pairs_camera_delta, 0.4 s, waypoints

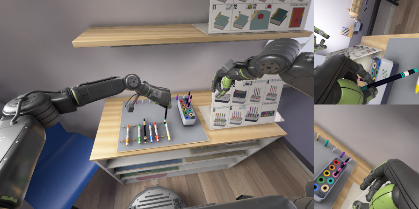R 261 -56 485, 0 69 73, -14 -72 68, 13, tips 20 24 125, 21 61 126, 5 43 114, -9 34 64, -20 35 59. L 47 3 585, 32 31 90, -91 -17 38, 0, tips 23 -42 123, 22 -61 126, 5 -37 69, -9 -34 64, -20 -36 59. Base. Camera 585, 0 -70 -72

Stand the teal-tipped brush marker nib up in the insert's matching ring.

R: position x=+0 y=+0 z=+0 grip=+1 thumb thumb_x=+0 thumb_y=+1 thumb_z=+0 index index_x=+0 index_y=+0 index_z=+0 middle middle_x=+0 middle_y=+0 middle_z=+0 ring ring_x=+0 ring_y=+0 ring_z=-1 little little_x=+1 little_y=-1 little_z=+1 | L: position x=+101 y=-46 z=-17 rotation rx=+22.8 ry=+11.4 rz=+2.3 thumb thumb_x=+1 thumb_y=-10 thumb_z=-4 index index_x=-1 index_y=+8 index_z=-3 middle middle_x=+0 middle_y=+0 middle_z=+0 ring ring_x=+0 ring_y=+1 ring_z=+0 little little_x=+1 little_y=+0 little_z=+1 | base forward=+0 left=+0 turn_left=+0.0
